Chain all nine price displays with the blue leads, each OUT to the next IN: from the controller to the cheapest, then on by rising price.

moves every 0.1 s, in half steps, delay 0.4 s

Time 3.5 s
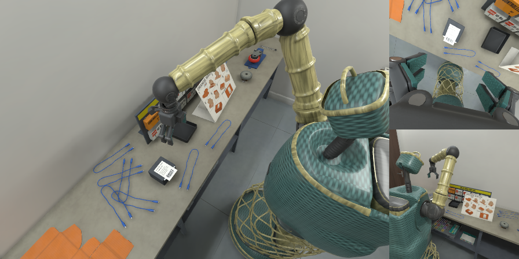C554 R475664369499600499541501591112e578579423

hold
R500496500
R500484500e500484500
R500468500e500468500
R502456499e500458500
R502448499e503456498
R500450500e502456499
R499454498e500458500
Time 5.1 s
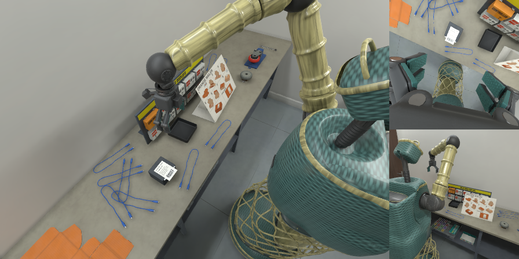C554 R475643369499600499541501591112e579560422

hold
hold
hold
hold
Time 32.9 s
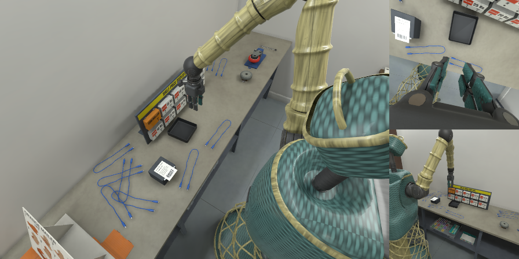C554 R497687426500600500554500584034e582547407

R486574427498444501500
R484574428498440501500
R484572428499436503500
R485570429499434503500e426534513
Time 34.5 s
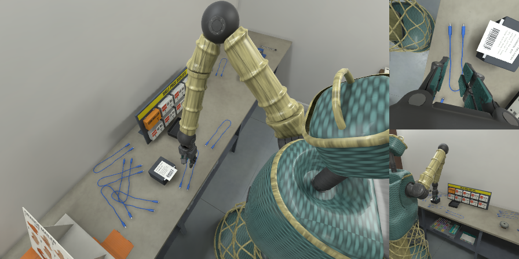C554 R485744371498600496412501547034e519572403

R494526475e466514425
R496514486e479508447
R499506494501500502500e490502471
Re497500488
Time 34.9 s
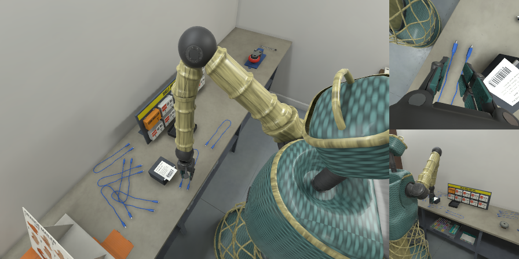C554 R482756359499600494403501526034e501581385

R500500500e500500496
Re500500500
Re500500500
Re500500500
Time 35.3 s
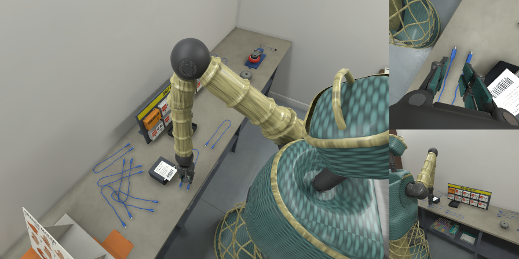C554 R482759356499600494403500525034e496583373

Re500500500
Re500500500
Re500500500
Re500500500
R500500500e499500498
Re499500498
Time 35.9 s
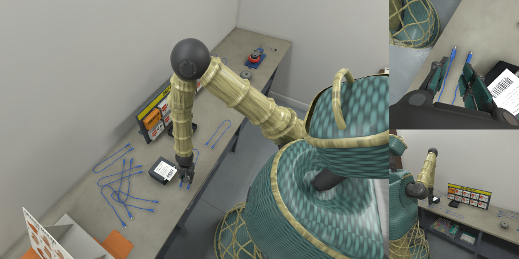C554 R482759356498600494403500526034e496583373

Re499500498
R500500500e500500500
Re500500500
Re500500500
R500500500e500500500
Re500500500
hold
Re504504530
hold
Re508508551
R500500500500500500489e507512554
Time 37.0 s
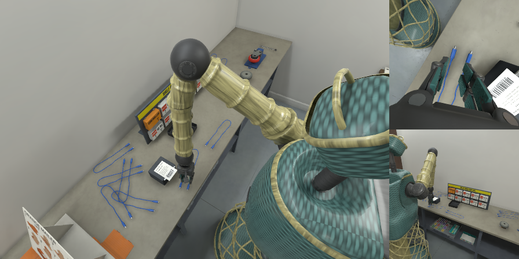C554 R482759356498600495403500526034e495584373

R502508499e500514538
R506518499e490520522
R508534498e483540538
R508544498
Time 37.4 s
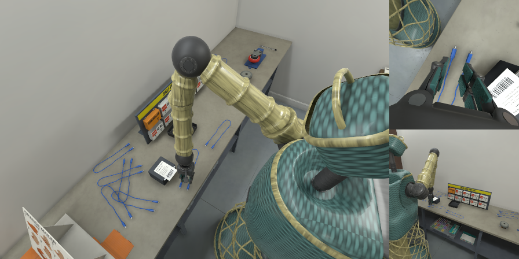C554 R482759356499600495403500525034e496585379

R507546500
R504538500
R502526499
R502516499
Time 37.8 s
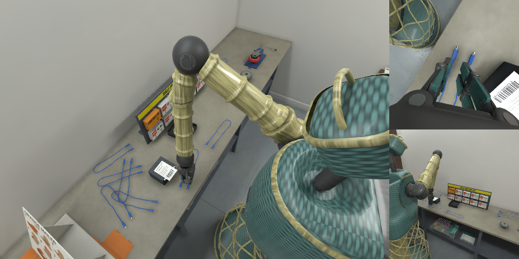C554 R483763356499600495403500525023e495590387

R500510500
R500510500498500501477
hold
hold
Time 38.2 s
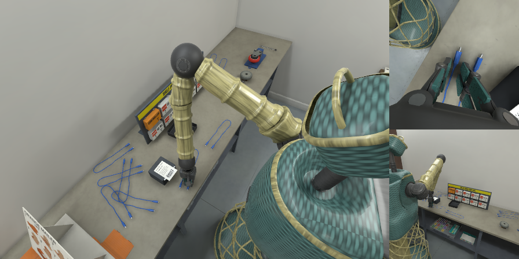C554 R484772356499600494403500525023e492601396

hold
hold
hold
R496496500
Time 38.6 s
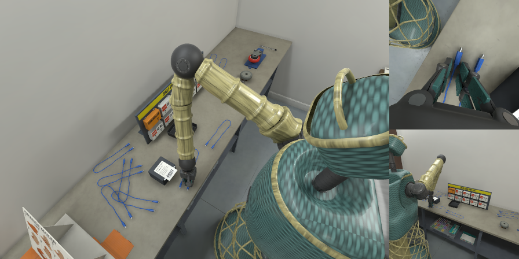C554 R484772356499600495403500525012e491601397

R496478500
R500446500500504500500
R503416501500506500500
R500404500502510499500e555400452
